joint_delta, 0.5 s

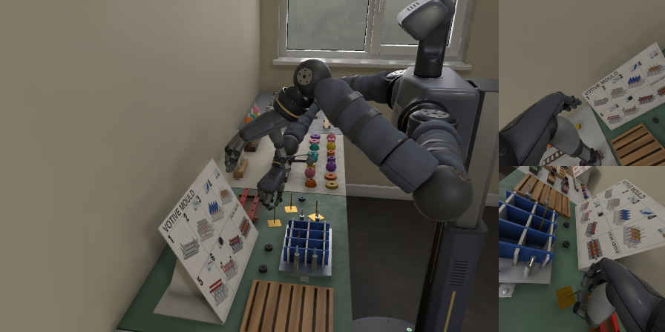R joints 77 38 -110 106 58 -31 22, 469 -53 62, 0 0 -100, 49 87 0, 2, tips 17 34 106, 18 60 108, 6 43 74, -10 41 66, -21 39 60. L joints 92 85 -59 116 86 -88 30, 450 399 426, 0 0 -100, -100 0 0, 96, tips 15 12 123, 21 -106 124, 4 -106 125, -13 -107 122, -28 -104 102. Torso joints 754. Base. Camera 319 1250 813, 16 -90 -41, -98 -17 -1

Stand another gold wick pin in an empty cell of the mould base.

R486495499487487508499498t500505500i501494499m500500500r500500500l501500499 B500500500
